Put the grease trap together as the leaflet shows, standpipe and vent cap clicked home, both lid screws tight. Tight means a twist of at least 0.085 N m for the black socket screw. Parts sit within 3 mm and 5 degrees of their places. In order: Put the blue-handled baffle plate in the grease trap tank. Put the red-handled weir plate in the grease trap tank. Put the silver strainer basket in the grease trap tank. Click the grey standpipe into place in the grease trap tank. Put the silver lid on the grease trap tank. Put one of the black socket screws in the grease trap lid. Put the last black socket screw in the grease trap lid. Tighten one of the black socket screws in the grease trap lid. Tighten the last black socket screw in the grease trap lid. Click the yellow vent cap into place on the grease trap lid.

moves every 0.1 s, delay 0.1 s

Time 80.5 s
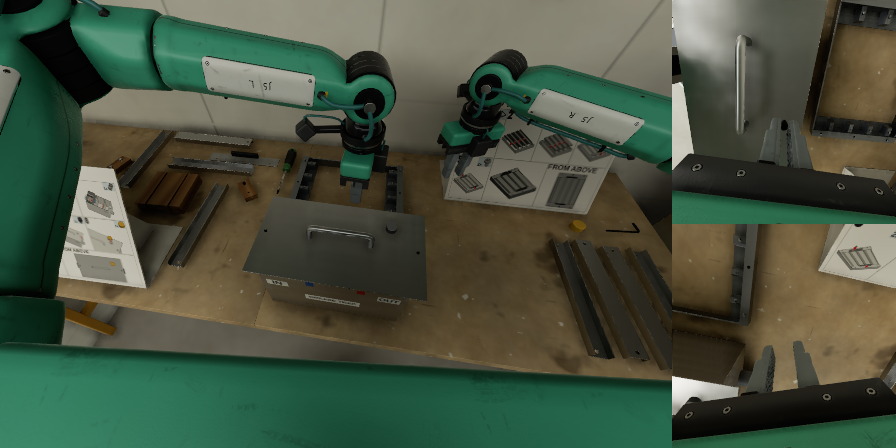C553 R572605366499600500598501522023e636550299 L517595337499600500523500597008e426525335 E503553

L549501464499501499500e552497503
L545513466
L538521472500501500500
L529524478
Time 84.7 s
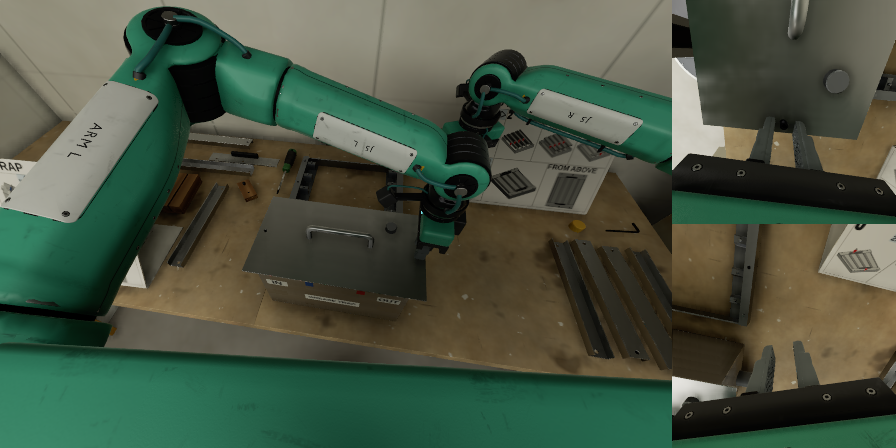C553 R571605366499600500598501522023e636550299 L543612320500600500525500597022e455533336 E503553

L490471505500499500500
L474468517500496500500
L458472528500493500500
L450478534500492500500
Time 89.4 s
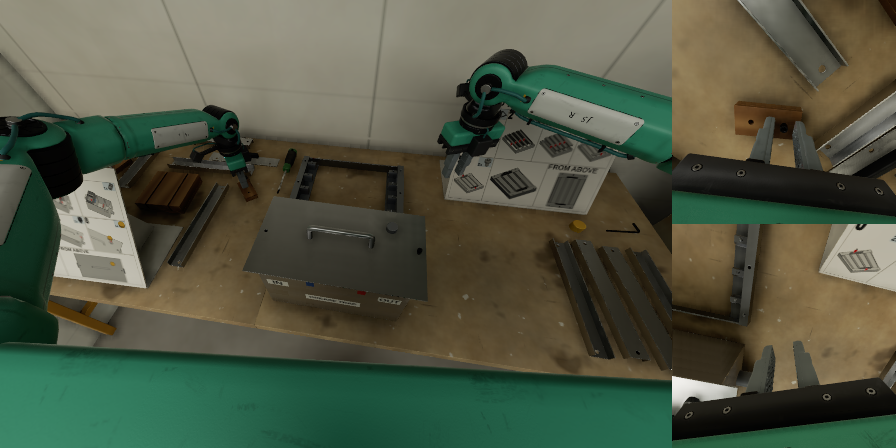C553 R571605366499600500598501522023e636550299 L427649405500600500457500590022e390559327 E503553

hold
L500499499
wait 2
R494499489500497500500 L500486499
R488499478500493500500 L501472496500498500500
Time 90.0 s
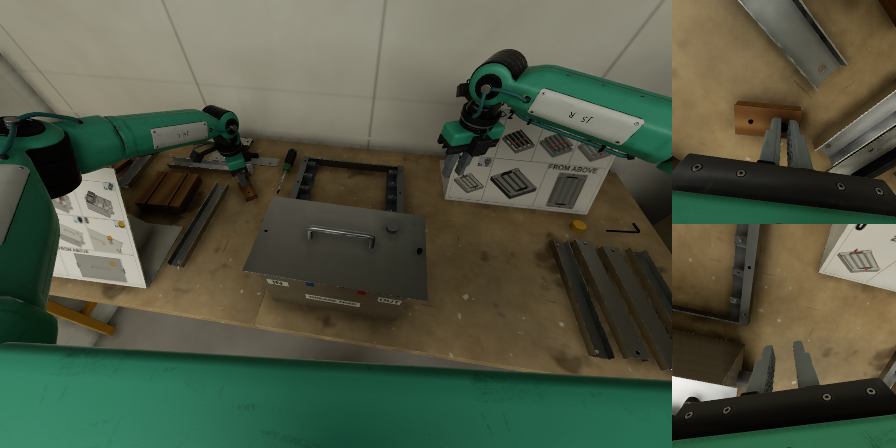C553 R571605366499600500598501522023e636550299 L427649405500600500457500590008e390559327 E503553

R481499464500489500500 L506460486500490500500
R475499454500485500500 L513455473499481500500
R471498449500483500500 L520458461499471500500
R470499448500483500500e499498502 L525465452499463500500e484472487
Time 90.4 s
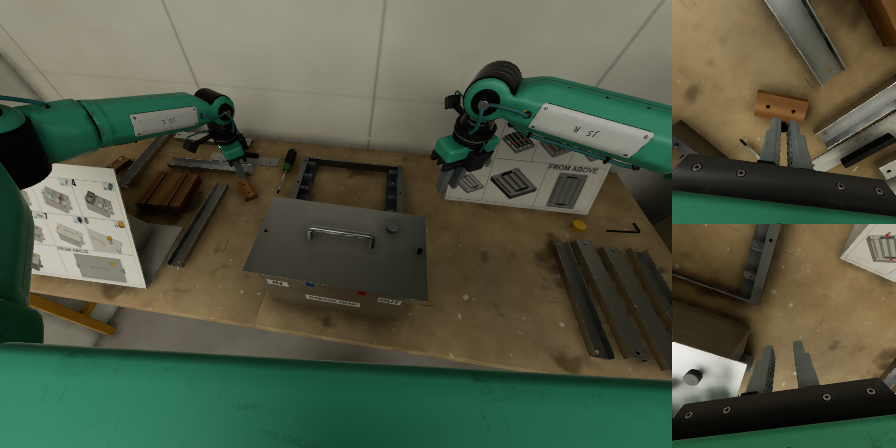C553 R563605353500600500593500537023e638551297 L430634400500600501444499583008e384550323 E503553

R470500448500483500500 L527469448499460500500e487474488
R472499450500484500500 L527469448499460500500
R476499456499486500500 L527470447499459500500
R480499464499488500500 L527470447499459500500
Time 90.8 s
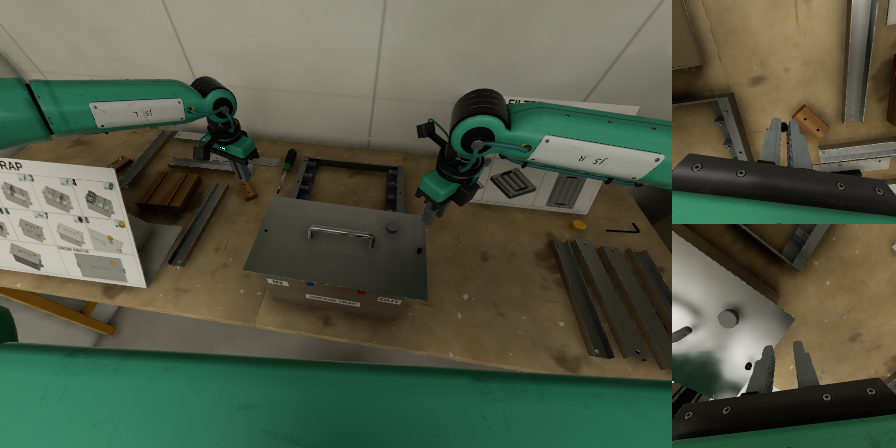C553 R551605332500600501581499559023e637550298 L441620379500600501408500540008e376539317 E503553

R485500474499491500500 L527471447498459500500
R490499483499494500500 L528472447498459500500
R495499490 L528478446499458500500e505482499
L528485446499459500500e509482502
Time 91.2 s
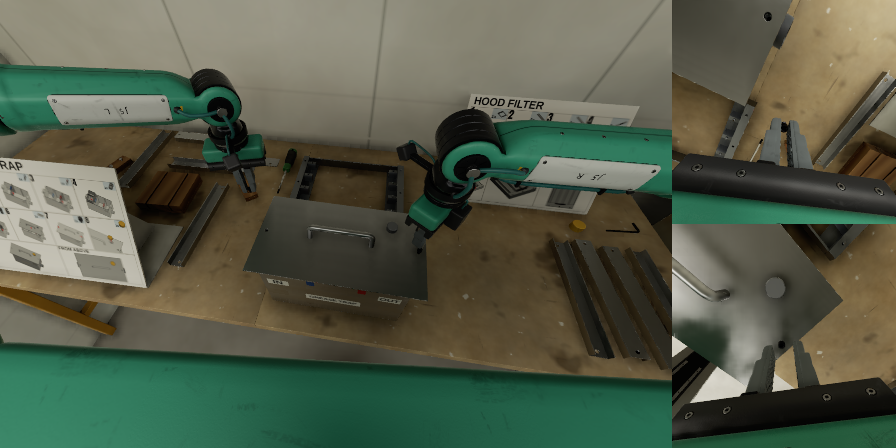C553 R544605320500600500572500569023e634550302 L452608357500600500402500480008e373532313 E503553

L526492451499462500500
L522499458499468500500
L514506472499479500500
L507510486499489500500
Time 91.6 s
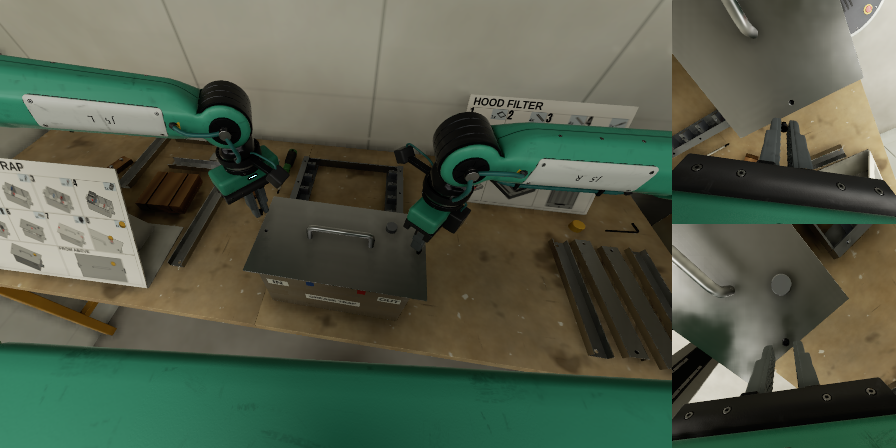C553 R543605320500600500572500570023e634551302 L463604337500600500427500431008e376526314 E503553

L503507494
L501502497
hold
hold
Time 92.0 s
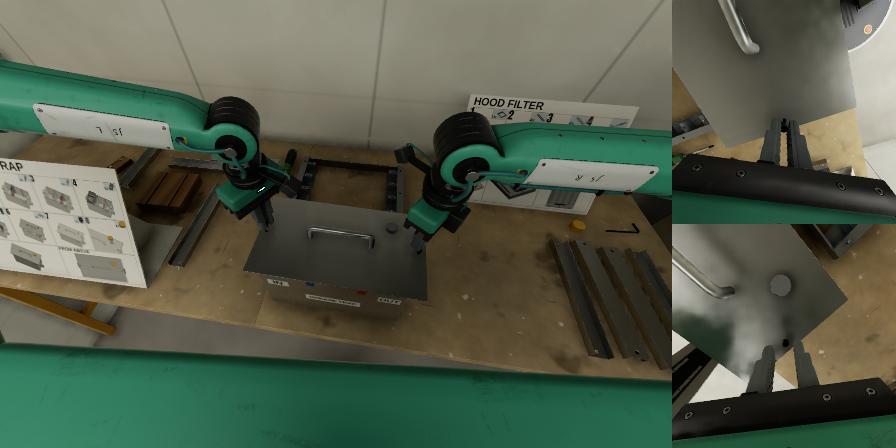C553 R543605320500600499572500570023e634550302 L465607333500600499434499425008e378527316 E503553

hold
hold
hold
R501500499
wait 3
L499500499
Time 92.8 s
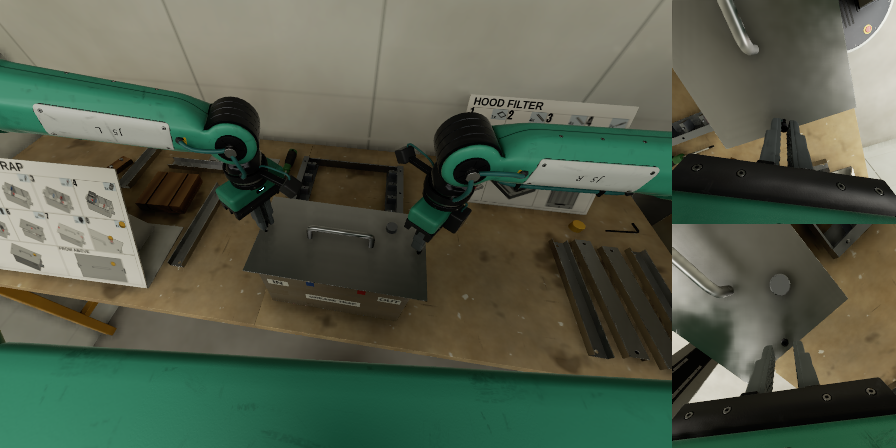C553 R543605320500600500572500570023e634551302 L465607333500600499434499425008e378527316 E503553

L498502500
L498504501
L498504501
L498504500
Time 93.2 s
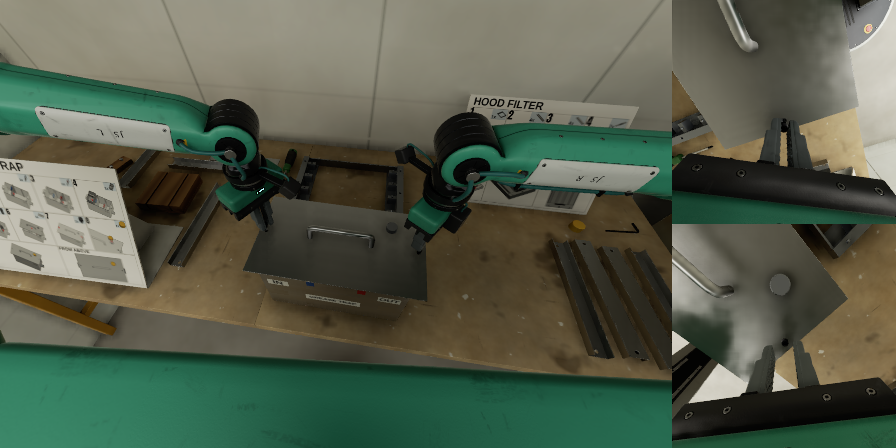C553 R543605320500600500572500570023e634551302 L464609334500600499434499425008e377528316 E503553

L498504500
L498504500
L498504500
L499504500
